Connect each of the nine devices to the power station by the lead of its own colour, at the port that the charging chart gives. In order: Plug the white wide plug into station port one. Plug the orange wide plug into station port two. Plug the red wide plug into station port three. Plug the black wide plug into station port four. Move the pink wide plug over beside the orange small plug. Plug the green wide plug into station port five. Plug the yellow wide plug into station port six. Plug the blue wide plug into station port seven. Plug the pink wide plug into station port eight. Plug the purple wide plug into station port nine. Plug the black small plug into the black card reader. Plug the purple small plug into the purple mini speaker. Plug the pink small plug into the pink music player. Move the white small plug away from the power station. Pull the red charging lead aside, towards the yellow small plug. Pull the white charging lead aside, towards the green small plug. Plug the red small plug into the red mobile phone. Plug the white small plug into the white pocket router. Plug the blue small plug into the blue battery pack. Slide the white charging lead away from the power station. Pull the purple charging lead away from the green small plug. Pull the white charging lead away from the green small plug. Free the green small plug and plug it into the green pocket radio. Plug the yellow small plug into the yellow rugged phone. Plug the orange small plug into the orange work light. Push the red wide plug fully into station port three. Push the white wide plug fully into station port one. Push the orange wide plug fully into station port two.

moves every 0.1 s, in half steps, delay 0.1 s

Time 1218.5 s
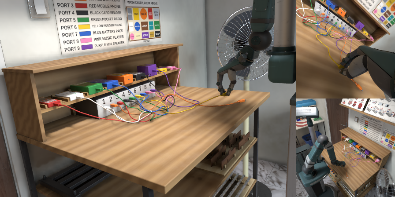C515 R571566500489599497439496579005t515534624i525555625m507554625e610429468

R492506498504478482500
R488512497504464472500
R484516498504454464500
R482518496505448462500
R483518494505444462500
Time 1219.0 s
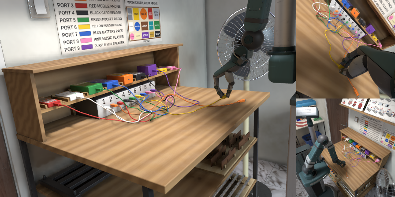C515 R569569500508600499422507563005t515534624i525555625m507554625e609430468

R483516494502442464500
R482512496500442465500
R482510496499442467500
R484510496499440469500
R484510496497440470500
